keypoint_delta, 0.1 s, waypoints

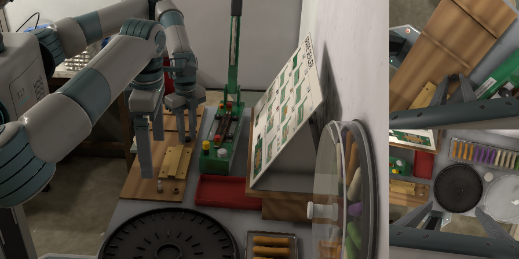R -106 578 830, 0 100 0, -10 0 -99, 128. L -50 845 1303, 0 100 0, 79 0 61, 31. Base. Camera 870, -2 53 85, 100 3 0

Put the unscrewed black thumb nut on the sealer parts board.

R500500500 L500500500500499499501500499 B500500500
